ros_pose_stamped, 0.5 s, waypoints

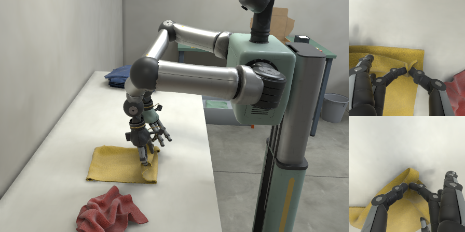R 434 -173 872, -14 1 -99, -85 52 12, 0, tips 0 -7 144, 23 88 141, 0 11 146, -23 78 145. L 441 27 875, -20 1 -98, -3 100 2, 1, tips 0 12 143, 23 -77 145, 0 -7 143, -23 -78 145. Base. Camera 344 1246 1625, -1 -91 -41, -100 -1 5
right_pose: {position: {x: 0.4344, y: -0.1732, z: 0.8716}, orientation: {x: 0.489, y: -0.870, z: -0.036, w: 0.058}}
right_gripper: {position: 0.0002}
right_thumb: {thumb_x: 0.0000, thumb_y: -0.0066, thumb_z: 0.1438}
right_index: {index_x: 0.0230, index_y: 0.0875, index_z: 0.1410}
right_middle: {middle_x: 0.0000, middle_y: 0.0114, middle_z: 0.1458}
right_ring: {ring_x: -0.0230, ring_y: 0.0781, ring_z: 0.1448}
left_pose: {position: {x: 0.4406, y: 0.0270, z: 0.8748}, orientation: {x: 0.015, y: -0.995, z: -0.007, w: 0.101}}
left_gripper: {position: 0.0012}
left_thumb: {thumb_x: 0.0000, thumb_y: 0.0120, thumb_z: 0.1430}
left_index: {index_x: 0.0230, index_y: -0.0775, index_z: 0.1455}
left_middle: {middle_x: 0.0000, middle_y: -0.0069, middle_z: 0.1430}
left_ring: {ring_x: -0.0230, ring_y: -0.0779, ring_z: 0.1448}
base: {forward: 0.0000, left: 0.0000, turn_left: 0.000}

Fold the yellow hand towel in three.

right_pose: {position: {x: 0.4360, y: -0.1770, z: 0.8720}, orientation: {x: 0.452, y: -0.889, z: -0.036, w: 0.069}}
right_gripper: {position: 0.0204}
right_thumb: {thumb_x: 0.0000, thumb_y: -0.0277, thumb_z: 0.1447}
right_index: {index_x: 0.0230, index_y: 0.1007, index_z: 0.1309}
right_middle: {middle_x: 0.0000, middle_y: 0.0254, middle_z: 0.1459}
right_ring: {ring_x: -0.0230, ring_y: 0.0977, ring_z: 0.1335}
left_pose: {position: {x: 0.4432, y: 0.0316, z: 0.8755}, orientation: {x: 0.020, y: -0.994, z: -0.007, w: 0.106}}
left_gripper: {position: 0.0209}
left_thumb: {thumb_x: 0.0000, thumb_y: 0.0271, thumb_z: 0.1450}
left_index: {index_x: 0.0230, index_y: -0.0945, index_z: 0.1355}
left_middle: {middle_x: 0.0000, middle_y: -0.0250, middle_z: 0.1461}
left_ring: {ring_x: -0.0230, ring_y: -0.0975, ring_z: 0.1335}
base: {forward: 0.0001, left: 0.0002, turn_left: 0.000}
